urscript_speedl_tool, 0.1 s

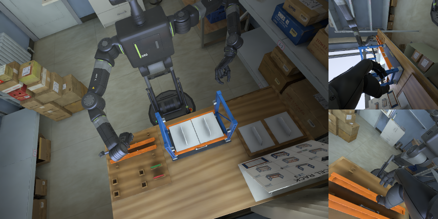R -418 987 289, 0 100 1, -21 -1 98, 31, tips 16 24 125, 24 70 126, 6 69 125, -10 40 66, -22 39 59. L 190 897 605, 20 64 -74, 96 0 27, 24, tips 15 -27 125, 23 -66 126, 6 -66 126, -10 -40 66, -22 -39 59. Base. Camera 1069, -17 88 44, 98 19 0

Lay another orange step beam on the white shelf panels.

speedl(in_tool([-0.005, -0.011, 0.032, -0.02, 0.04, -0.07]), a=5) # right
rq_move(170) # right
set_thumb([0.000, 0.000, 0.000]) # right
set_index([0.000, 0.000, 0.000]) # right
set_middle([0.000, 0.000, 0.000]) # right
set_ring([0.000, 0.000, 0.000]) # right
set_little([0.000, 0.000, 0.000]) # right
speedl(in_tool([0.000, 0.000, 0.000, 0.00, 0.00, 0.00]), a=5) # left
rq_move(191) # left
set_thumb([0.000, 0.000, 0.000]) # left
set_index([0.000, 0.000, 0.000]) # left
set_middle([0.000, 0.000, 0.000]) # left
set_ring([0.000, 0.000, 0.000]) # left
set_little([0.000, 0.000, 0.000]) # left
set_base([0.000, 0.000, 0.00])
